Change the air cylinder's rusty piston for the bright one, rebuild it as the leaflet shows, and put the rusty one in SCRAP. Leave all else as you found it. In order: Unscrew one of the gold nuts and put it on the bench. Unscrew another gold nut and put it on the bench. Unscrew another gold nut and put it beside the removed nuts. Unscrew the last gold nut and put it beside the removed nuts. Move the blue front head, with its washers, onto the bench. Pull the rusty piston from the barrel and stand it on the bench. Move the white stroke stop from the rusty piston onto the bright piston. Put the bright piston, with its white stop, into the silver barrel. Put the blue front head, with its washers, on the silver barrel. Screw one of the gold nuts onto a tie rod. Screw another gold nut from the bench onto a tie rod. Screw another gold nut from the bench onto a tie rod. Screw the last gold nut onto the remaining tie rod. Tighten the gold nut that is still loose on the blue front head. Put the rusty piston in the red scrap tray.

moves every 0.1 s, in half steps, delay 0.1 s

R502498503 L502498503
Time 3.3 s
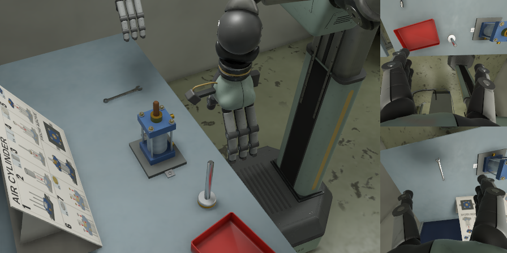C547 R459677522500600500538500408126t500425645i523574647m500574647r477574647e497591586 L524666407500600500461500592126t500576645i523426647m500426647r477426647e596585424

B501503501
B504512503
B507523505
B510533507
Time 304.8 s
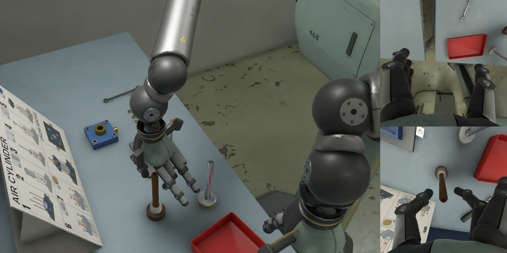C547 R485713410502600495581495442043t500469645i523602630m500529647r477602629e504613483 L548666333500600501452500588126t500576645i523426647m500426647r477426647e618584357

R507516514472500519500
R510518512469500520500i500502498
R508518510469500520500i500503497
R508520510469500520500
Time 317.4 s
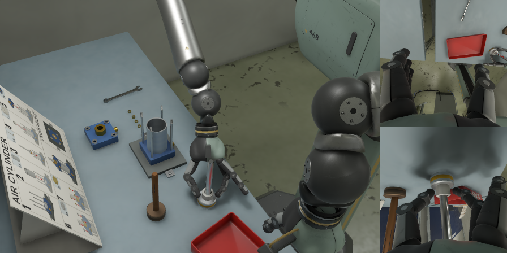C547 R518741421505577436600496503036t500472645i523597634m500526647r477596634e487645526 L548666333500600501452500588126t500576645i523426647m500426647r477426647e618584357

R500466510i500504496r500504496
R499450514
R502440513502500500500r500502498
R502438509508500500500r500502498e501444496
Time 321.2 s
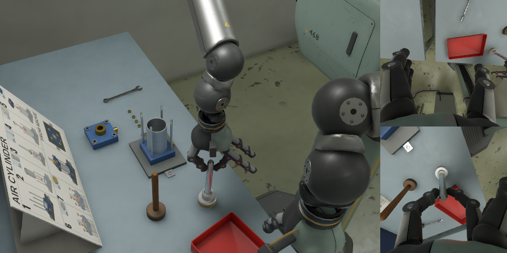C547 R518712420505600500600495503011t500483645i523601630m500512647r477599633e503609487 L548666333500600501452500588126t500576645i523426647m500426647r477426647e618584357

R502498502t500516493i500494505m500475487r500496503
Ri500494505r500497502
Ri500493505r500498501
Ri500493504r500499500
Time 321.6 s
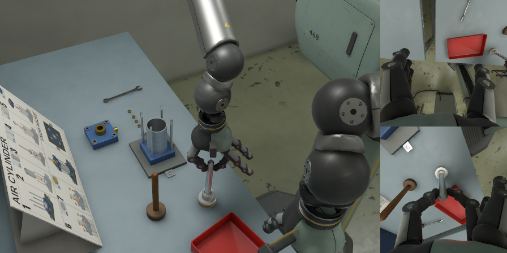C547 R518712420505600500600495503010t500484644i523595636m500511646r477590639e503609487 L548666333500600501452500588126t500576645i523426647m500426647r477426647e618584357

R502488502i500493504
R502474502i500493504r500503498
R501458504500502500500i500493504
R499446506i500493504
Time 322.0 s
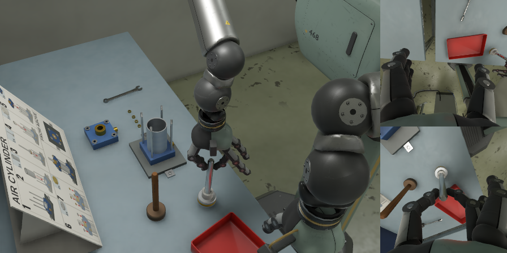C547 R518710420505600500600495503010t500484644i523586641m500511646r477585643e503608487 L548666333500600501452500588126t500576645i523426647m500426647r477426647e618584357

R496442507500506500500i500494503e510466512
R496446509500508500500
R491444514500512500500
R485442522500516500500
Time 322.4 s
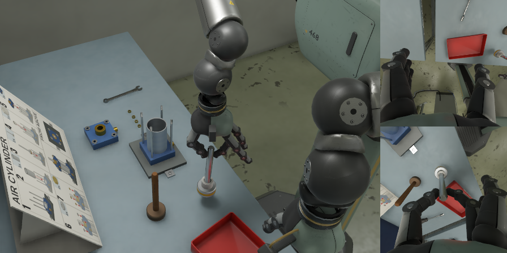C547 R517699421505600500600495499010t500484644i523579645m500511646r477586642e504601491 L548666333500600501452500588126t500576645i523426647m500426647r477426647e618584357

R478442528500522500500
R472442535500524500500
R466438544500528500500
R463440550500530500500e508460553
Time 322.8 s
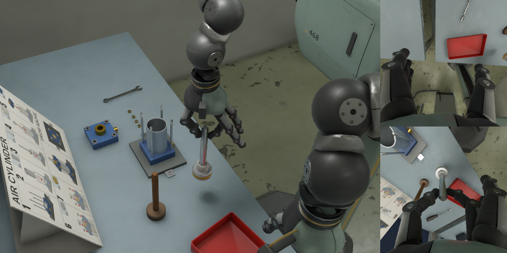C547 R512687426505600499598495483010t500484644i523578645m500511646r477586642e503595499 L548666333500600501452500588126t500576645i523426647m500426647r477426647e618584357

R456440554500532500500e513454556
R456440556500534500500e507466555
R453444558502534500500e512466551
R452450557502534500500e517468548
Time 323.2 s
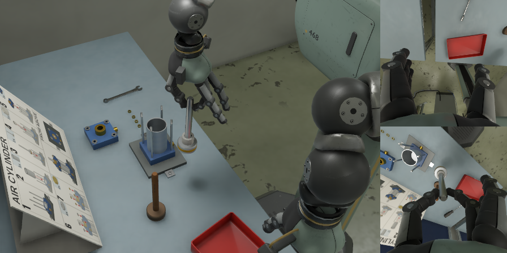C547 R503674437505600497591495460010t500484644i523578645m500511646r477586642e505587513 L548666333500600501452500588126t500576645i523426647m500426647r477426647e618584357

R454456554500532500500e511480545
R459464553500530500500e508486540
R463476550500528500500e512484533
R466488544502524500500e507490526
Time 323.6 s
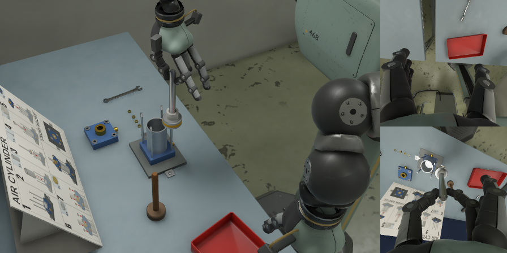C547 R493665448504600496578494438010t500484644i523578645m500511646r477586642e507582525 L548666333500600501452500588126t500576645i523426647m500426647r477426647e618585357

R472494537502522500500e500498520
R476496530500518500500e497502516
R481498525500514500500e497504514
R488498520500510502500
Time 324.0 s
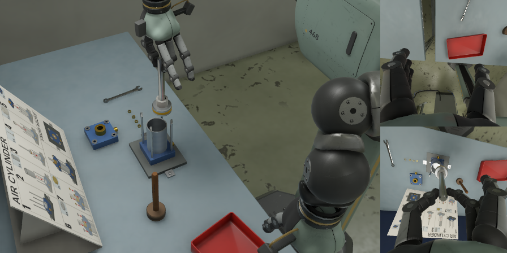C547 R486664456504600496567494426010t500484644i523578645m500511646r477586642e508581531 L548666333500600501452500588126t500576645i523426647m500426647r477426647e618584357

R493496515502508502500
R496496511500506500500
R499502506500504500500
R501512504
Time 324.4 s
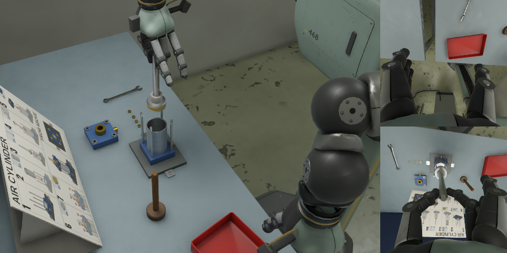C547 R483664459503600496562495422010t500484644i523578645m500511646r477586642e507581533 L548666333500600501452500588126t500576645i523426647m500426647r477426647e618584357

R502522502
R502534502
R501540504
R501540504
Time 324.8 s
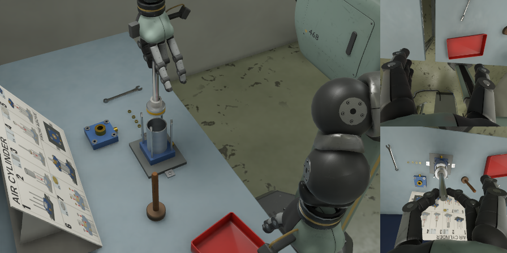C547 R483669460503600496561495421010t500484644i523578645m500511646r477586642e505584533 L548666333500600501452500588126t500576645i523426647m500426647r477426647e618584357

R502530502m500476488
R504520503
R504510503
hold
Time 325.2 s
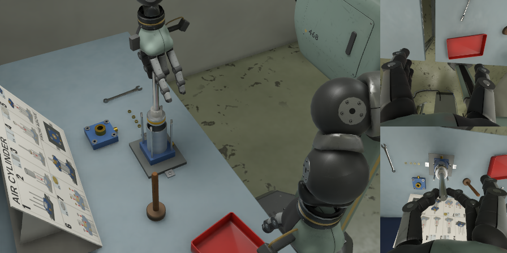C547 R483677460503600496561495421010t500484644i523578645m500511646r477586642e503588533 L547666333500600501452500588126t500576645i523426647m500426647r477426647e618584357

hold
hold
hold
hold
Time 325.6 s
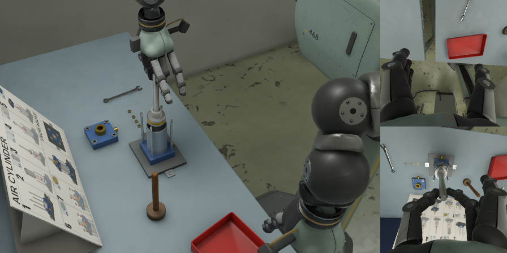C547 R483677460503600496561495421010t500484644i523578645m500511646r477587642e502588533 L548666333500600501452500588126t500576645i523426647m500426647r477426647e618584357

R502500500
R504506499
R504508499
R502508500
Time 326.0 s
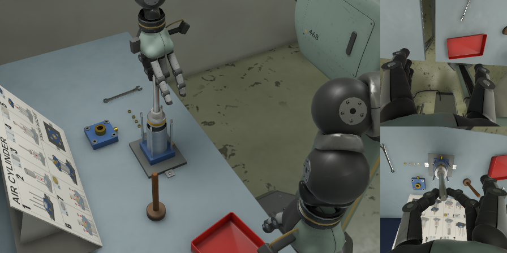C547 R483678459503600496561495421010t500484644i523578645m500511646r477587642e502588533 L548666333500600501452500588126t500576645i523426647m500426647r477426647e618584357

R502508502
R502508502
R502506502
R502506502
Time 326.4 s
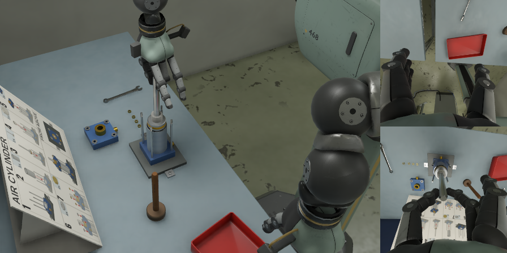C547 R483681459503600496561495421010t500484644i523578645m500511646r477587642e501590532 L548666333500600501452500588126t500576645i523426647m500426647r477426647e618584357

R504508503
R504508503
R502506502
R502506502
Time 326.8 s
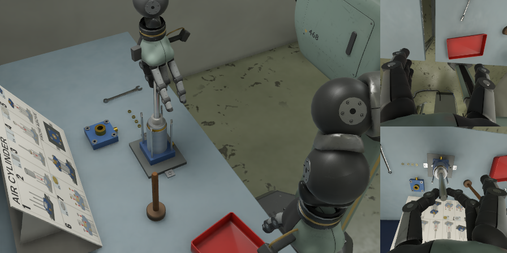C547 R484683459503600496561495421010t500484644i523578645m500511646r477587642e500591532 L548666333500600501452500588126t500576645i523426647m500426647r477426647e618584357

R502508502
R502508502
R502506502
R502506502
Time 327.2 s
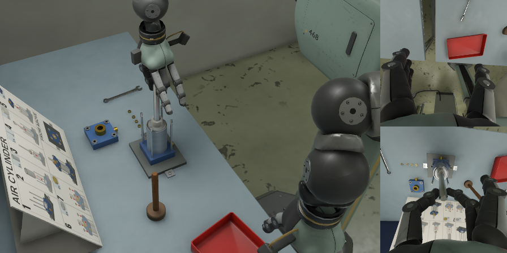C547 R483686459503600496561495421010t500484644i523578645m500511646r477587641e499592532 L548666333500600501452500588126t500576645i523426647m500426647r477426647e618584357

R502508502
R504508503
R504508503
R502508502
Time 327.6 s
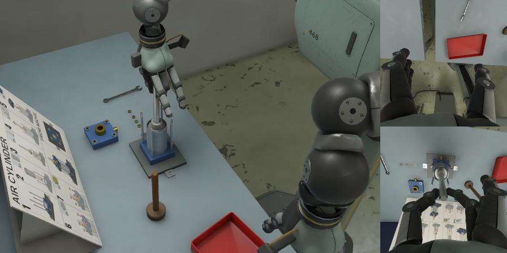C547 R483688459503600496561495421010t500484644i523578645m500511646r477587641e499593532 L548666333500600501452500588126t500576645i523426647m500426647r477426647e618584357

R501506504
R501506504
R502508502
R502508502
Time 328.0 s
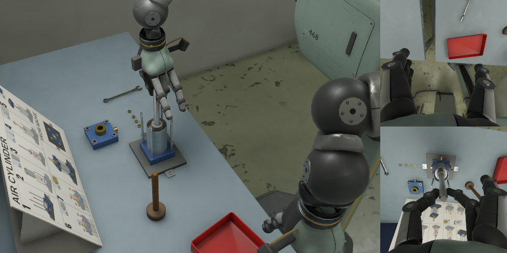C547 R483690459503600496561495421010t500484644i523578645m500511646r477587641e498595532 L548666333500600501452500588126t500576645i523426647m500426647r477426647e618584357

R504506503
R504506503
R502508502
R502508502
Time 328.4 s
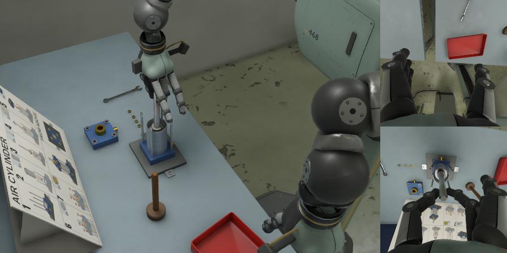C547 R483693459503600496561495421010t500484644i523578645m500511646r477587641e497596531 L548666333500600501452500588126t500576645i523426647m500426647r477426647e618584357

R502506502
R502506502
R502508502
R502508502
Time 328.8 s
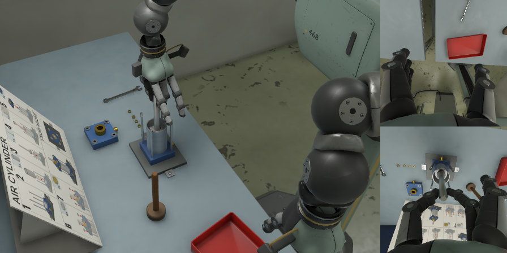C547 R483695459503600496561495421010t500484644i523578645m500511646r477587641e497597531 L548666333500600501452500588126t500576645i523426647m500426647r477426647e618584357

R502508502
R502508502
R504506503
R504506503
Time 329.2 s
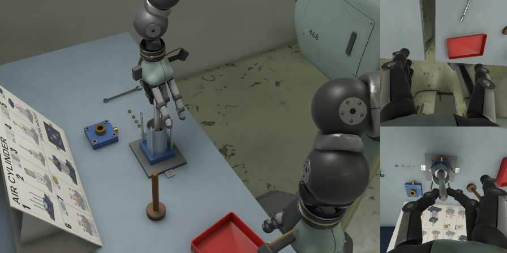C547 R483698459503600496561495421010t500484644i523578645m500511646r477587641e496599531 L548666333500600501452500588126t500576645i523426647m500426647r477426647e618584357

R502506502
R501508504
R502508502
R502508502
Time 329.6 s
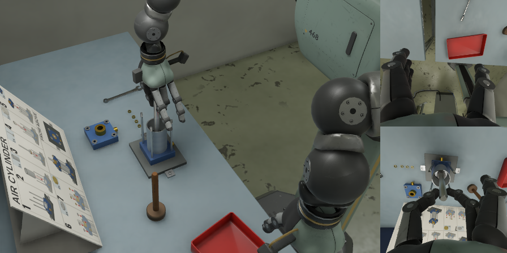C547 R483700459503600496561495421010t500484644i523578645m500511646r477587641e495600530 L548666333500600501452500588126t500576645i523426647m500426647r477426647e618584357

R502506502
R502506502
R502508502
R502496502
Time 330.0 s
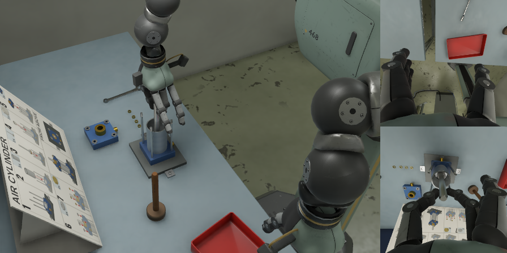C547 R483702459503600496561495421009t500484644i523578645m500511646r477587641e495601530 L548666333500600501452500588126t500576645i523426647m500426647r477426647e618584357

hold
hold
hold
hold
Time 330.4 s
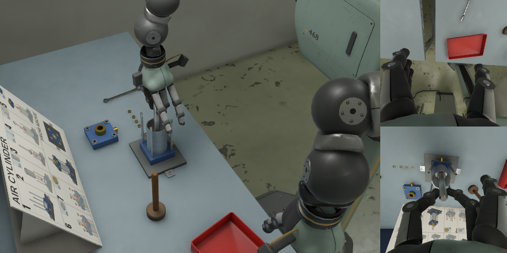C547 R483702459503600496561495421009t500484644i523578645m500511646r477587641e495601530 L548666333500600501452500588126t500576645i523426647m500426647r477426647e618585357

hold
R504498503t500513494m500481491r500501499
Rt500505498m500492497r500501500
R502500502t500499500m500500501
Rm500501500r500501499
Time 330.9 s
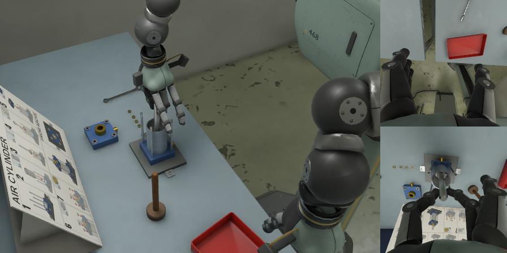C547 R483702459503600496561495421010t500483644i523578645m500512646r477586642e495601530 L548666333500600501452500588126t500576645i523426647m500426647r477426647e618584357

hold
Rt500499500m500501499
Rt500498500m500502500
Rt500493500i500507497m500508500r500505497
Rt500488500i500514492m500511500r500510493
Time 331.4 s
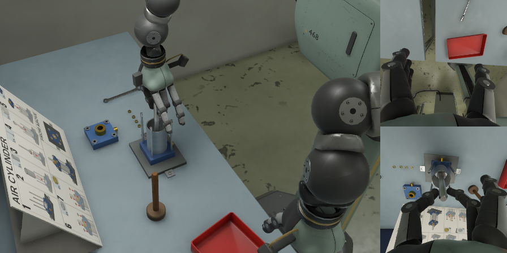C547 R483702459503600496561495421015t500481645i523578645m500514647r477587641e495601530 L548666333500600501452500588126t500576645i523426647m500426647r477426647e618584357

Rt500484500i500515491m500513500r500511492
Rt500487500i500513491m500512500
R502498502t500489500i500512491m500512500r500507494
Rt500490500m500512500
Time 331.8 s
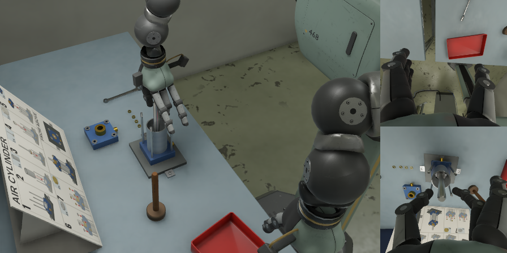C547 R483702459503600496561495421042t500467645i523593636m500527647r477597634e495601530 L548666333500600501452500588126t500576645i523426647m500426647r477426647e618584357

Rt500489500m500512500
Rt500488500i500502498m500512500r500502498
Rt500487500m500512500
Rt500487500i500501499m500512500
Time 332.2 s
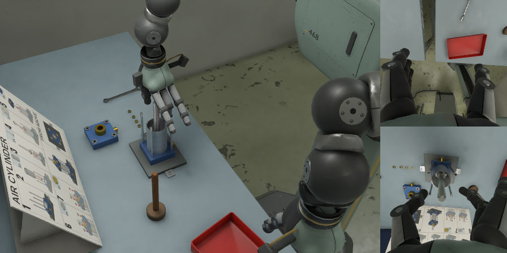C547 R483702459503600496561495421068t500456645i523601630m500541647r477602630e495601530 L548666333500600501452500588126t500576645i523426647m500426647r477426647e618584357

Rt500487500m500512500
Rt500488500m500511500
Rt500489500m500511499
Rt500492500
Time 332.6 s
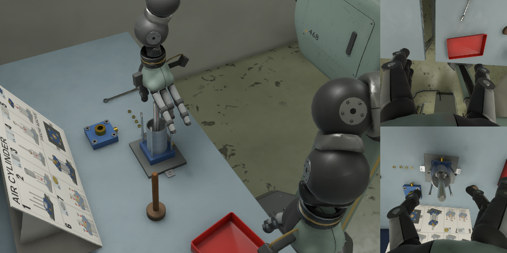C547 R483702459503600496561495421097t500441645i523602629m500556647r477602629e495601530 L548666333500600501452500588126t500576645i523426647m500426647r477426647e618584357

Rt500496500
Rt500499500
hold
Rt500501500
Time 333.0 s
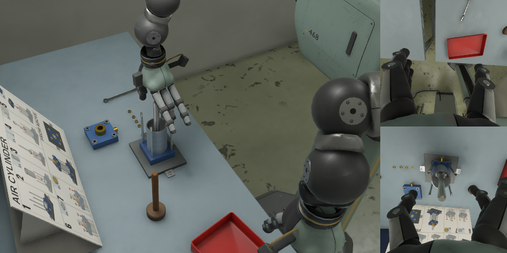C547 R483702459503600496561495421110t500435645i523602629m500563646r477602629e495601530 L548666333500600501452500588126t500576645i523426647m500426647r477426647e618584357

hold
R502496502
R502482502
R502466502
R499456504500502500500
R497456505
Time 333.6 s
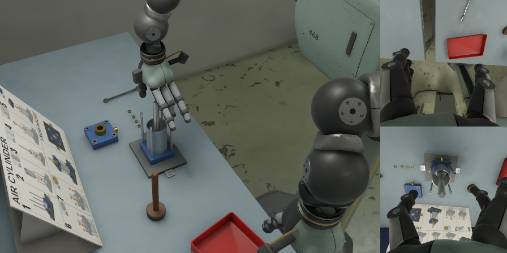C547 R483698459503600496561495421110t500435645i523602629m500563646r477602629e495600531 L548666333500600501452500588126t500576645i523426647m500426647r477426647e618584357

R489470506500502500500
R480488510500502500500
R466508516500504500500
R455522519502504500500
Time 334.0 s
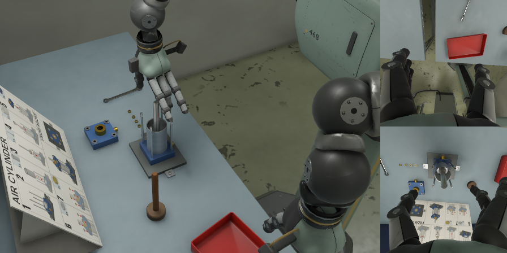C547 R481692460503600496560495420110t500435645i523602629m500563646r477602629e497597532 L548666333500600501452500588126t500576645i523426647m500426647r477426647e618584357

R442534525502504502500
R433538527502506502500
R427544530502508502500e481542494
R422548533502508502500
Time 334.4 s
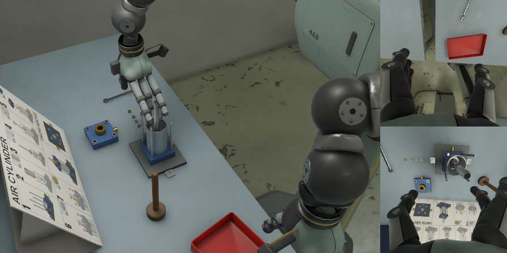C547 R468699465502600497557496418110t500435645i523602629m500563646r477602629e494602532 L548666333500600501452500588126t500576645i523426647m500426647r477426647e618584357

R419548535502506502500
R420548533502506502500e483552482
R433550529502506502500
R447554522502506502500e487552483
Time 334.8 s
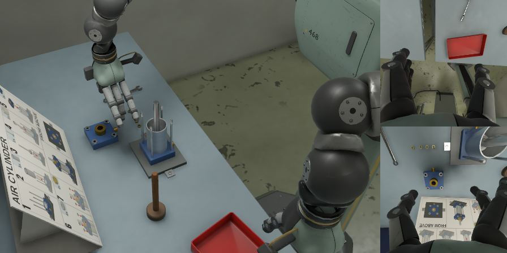C547 R450710472502600499553498415110t500435645i523602629m500563646r477602629e490612530 L548666333500600500452500588126t500576645i523426647m500426647r477426647e618585357

R462558517501506504500e486556479
R477562512502506502500e489554482
R489556506e493542482
R497548504500502502500
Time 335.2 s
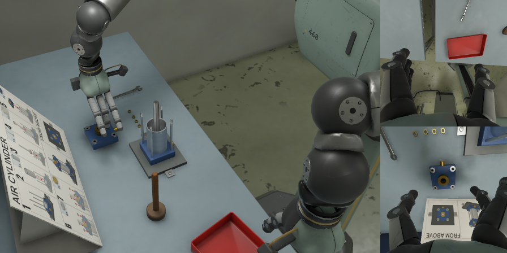C547 R441723475501600500549500413110t500435645i523602629m500563646r477602629e488623527 L548666333500600500452500588126t500576645i523426647m500426647r477426647e618584357

R502528502
hold
hold
hold
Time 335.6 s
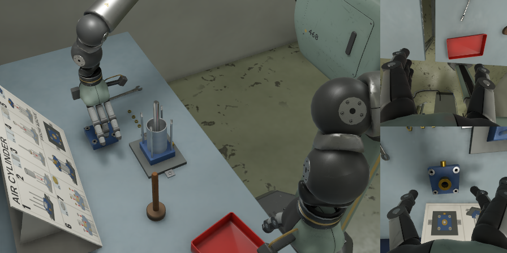C547 R440730476500600500548500412110t500435645i523602629m500563646r477602629e487627526 L548666333500600501452500588126t500576645i523426647m500426647r477426647e618584357

hold
Rt500499500i500499501r500499501
Rt500497501i500493506m500503501r500493506
Rt500493500i500483512m500506501r500483512
Rt500491500i500477515m500508501r500476515
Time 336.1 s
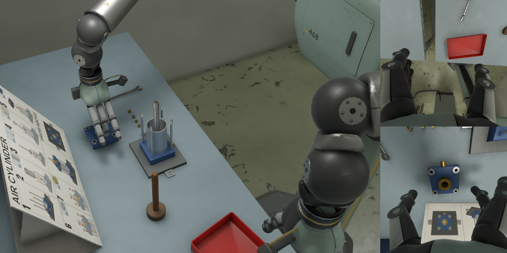C547 R440730476500600500548500412114t500433645i523599633m500565647r477599633e487627526 L548666333500600501452500588126t500576645i523426647m500426647r477426647e618584357

Rt500495500i500479511m500506500r500479511
Rt500495500i500486507m500504500
Ri500493503r500494503
Rm500501500
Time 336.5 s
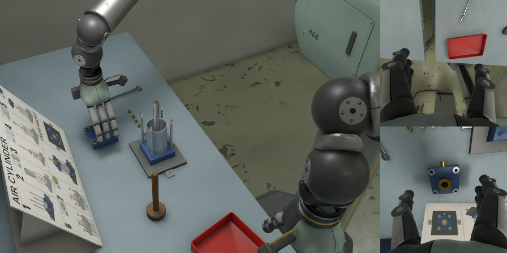C547 R440730476500600500548500412126t500425645i523575646m500573647r477576646e487627526 L548666333500600500452500588126t500576645i523426647m500426647r477426647e618584357

hold
R504508501t500504500i500497500m500497500r500496500
R504530499t500507500i500493500m500494500r500493500
R506548499t500509500i500491500m500491500r500490500e497542487
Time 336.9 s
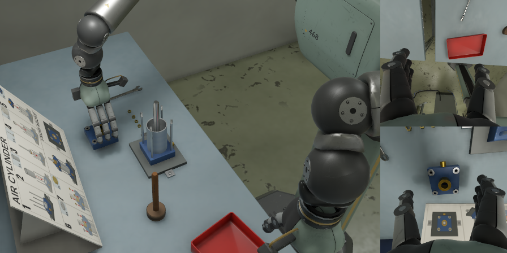C547 R440732475500600500548500412126t500427646i523572647m500572647r477572647e487628526 L548666333500600500452500588126t500576645i523426647m500426647r477426647e618584357

R504550499t500510499i500490499m500490499r500490499e496546489
R502546500t500509499i500490499m500490499r500490499
R502534500t500507500i500490500m500490500r500490500
R504522503t500506499i500495500m500496500r500495500
